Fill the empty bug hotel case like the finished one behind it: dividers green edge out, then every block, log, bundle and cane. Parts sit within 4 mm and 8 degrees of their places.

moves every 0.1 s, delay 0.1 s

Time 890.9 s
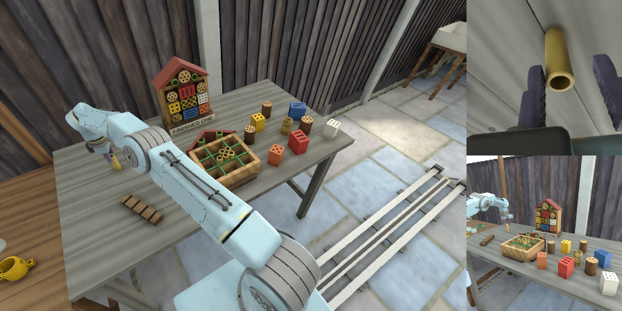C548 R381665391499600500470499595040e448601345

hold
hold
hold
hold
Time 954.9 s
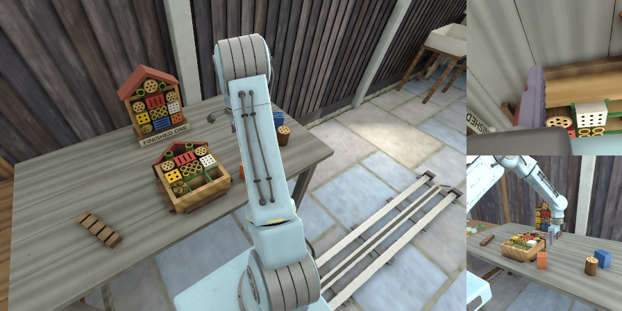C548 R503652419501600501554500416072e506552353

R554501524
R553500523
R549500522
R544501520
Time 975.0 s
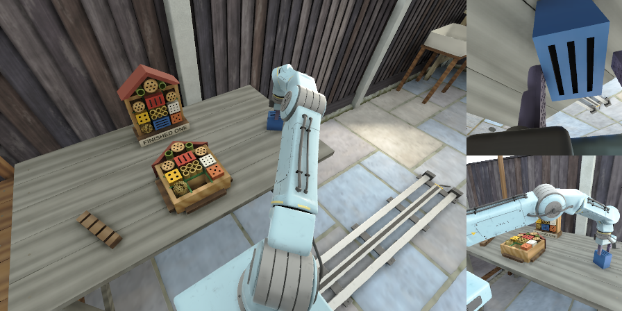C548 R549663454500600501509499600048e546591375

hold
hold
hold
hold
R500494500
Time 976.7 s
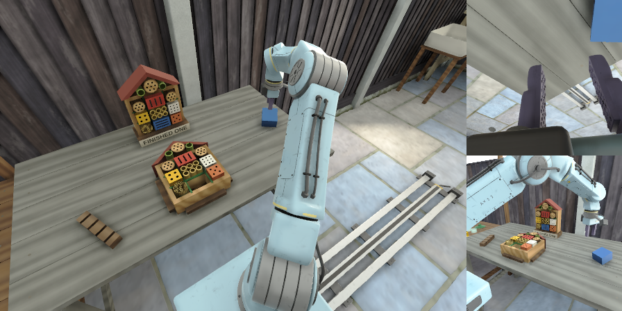C548 R536638439501600501498499600037e545563362

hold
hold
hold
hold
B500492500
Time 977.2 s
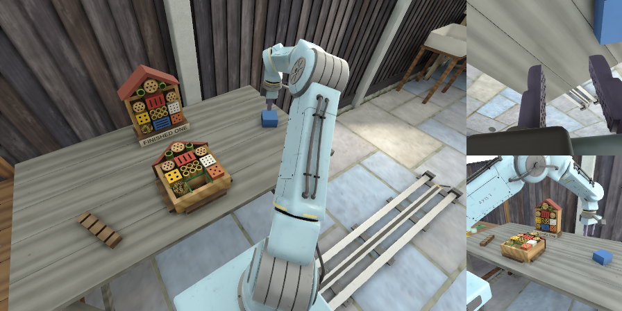C548 R535638438500600500498500600037e545562361

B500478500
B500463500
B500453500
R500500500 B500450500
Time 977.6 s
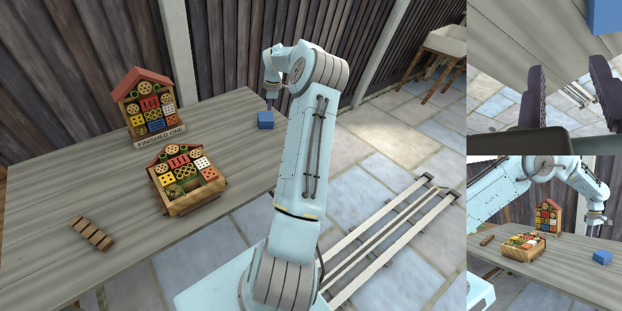C548 R536638438501600500498500600037e545562361

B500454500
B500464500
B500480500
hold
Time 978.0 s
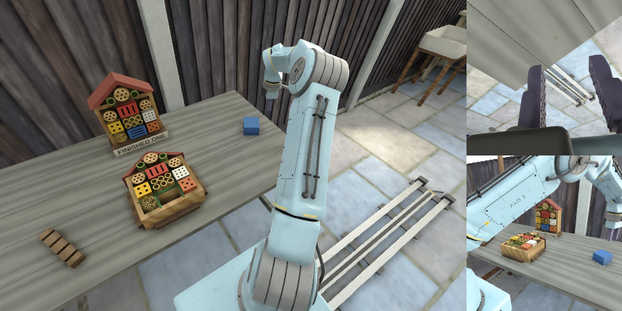C548 R535638438500600500498500600037e544562360

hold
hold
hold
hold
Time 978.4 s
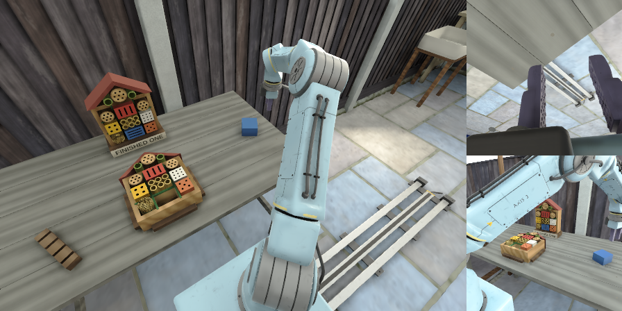C548 R535638438500600500498500600037e545562361

hold
R497504502499500500532
R493509505497500500500
R487517510494500500500
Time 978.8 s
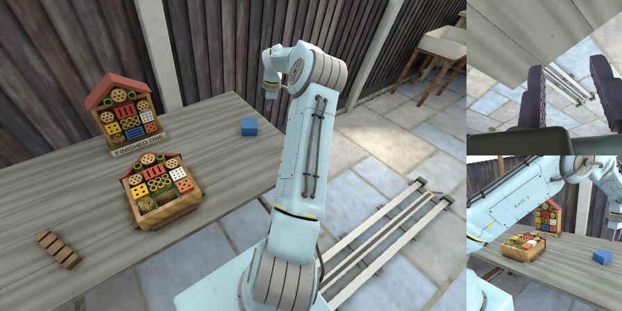C548 R534640439500600498498502600047e543564363

R482523513491501500500
R480526515490501500500
R480527515490500500500
R482526514491500500500
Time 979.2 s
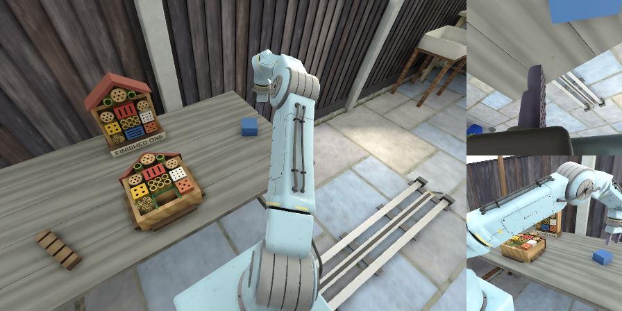C548 R527649444500599486499514599069e537577371

R485526511493501500500
R490523508496501500500
R496516505498500500500
R499509502
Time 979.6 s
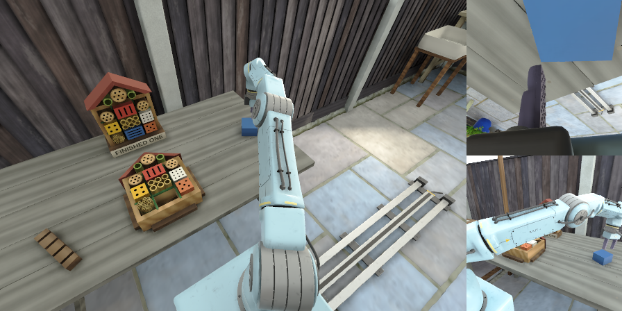C548 R521660449500597476500524597069e527601380

hold
hold
hold
R498506500
R495511499
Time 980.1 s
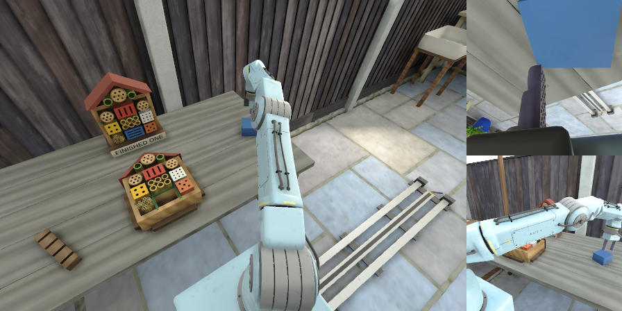C548 R521661449500597477499523597069e527602380

R493515498
R494515497
R496511495
R498506494
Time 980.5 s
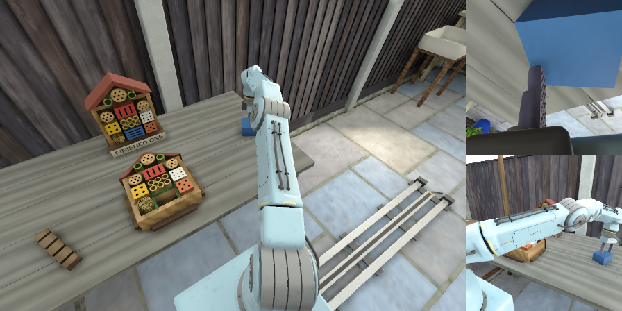C548 R519667448501597477499523597069e527602380

R500504495
R500505498501501500500
R500504498502500500500
R500504497504500500500
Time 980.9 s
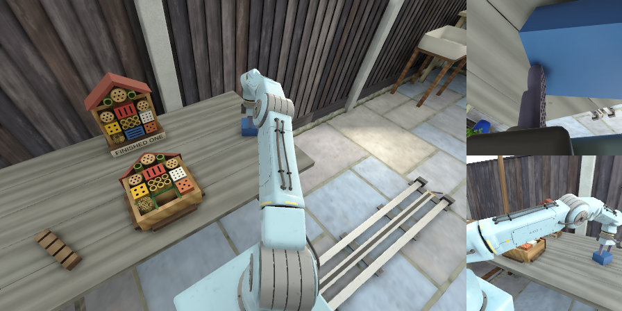C548 R518669446500597477500523597069e528599379

R500504495506500500500
R500504492508500500500
R500504490510500500500
R500504489512500500500
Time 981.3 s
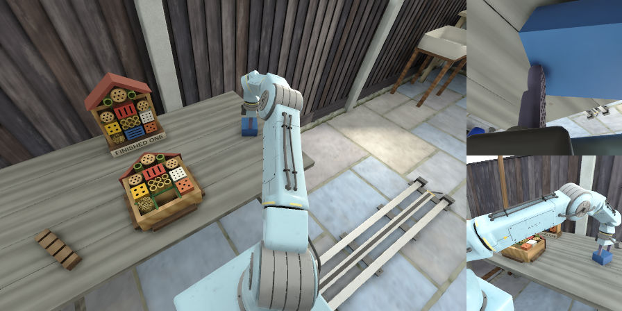C548 R518668445500599487500513599069e532589376

R500504488513500500500
R500504488513500499500
R500505488513500499500e508477487
R500505489513500500500e505479488
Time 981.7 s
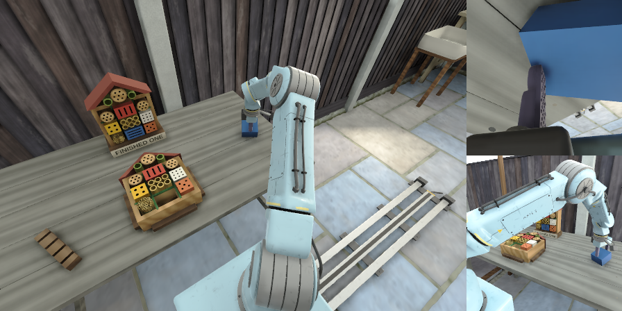C548 R518668441501600507500493600070e537574370

R500505490513500500500e498481489
R500505492512501500500
R500504493510500499500
R500502493508500499500
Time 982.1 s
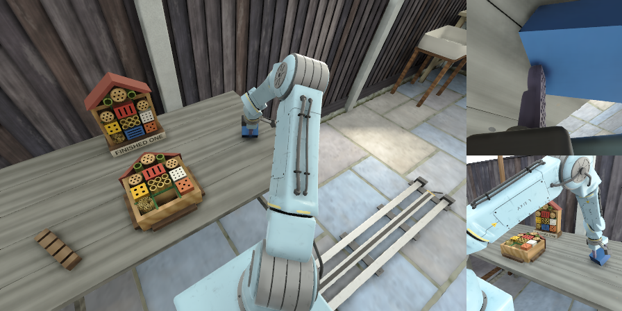C548 R518669437500596528500472596070e537565365

R500499491506500500500
R501497489505500500500
R500496488
R499495487
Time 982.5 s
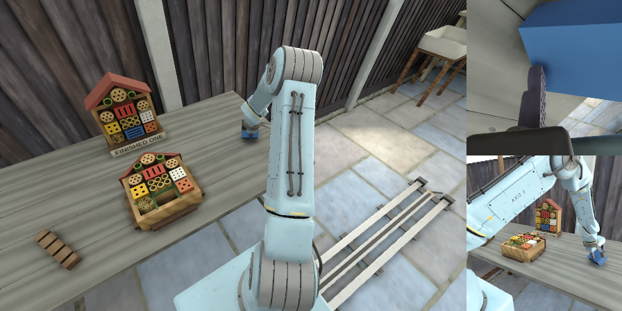C548 R518668433500592538500462592069e531559361

R500496487499500500500
R500496487498500500500
R500497487497500500500
R500498486497500500500
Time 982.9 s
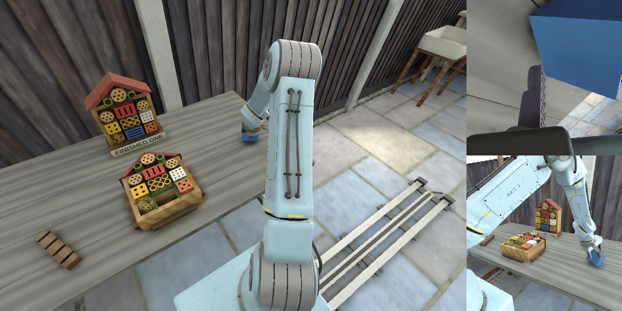C548 R518666427500593538500462593069e530554357

R500499486497500500500
R500500488497500500500
R500500488498500500500
R500499489498500500500
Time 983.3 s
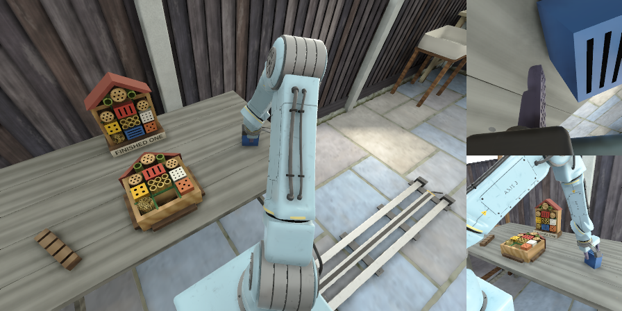C548 R518666421500594534500466594069e530553356

R499499493
hold
R500501500
hold
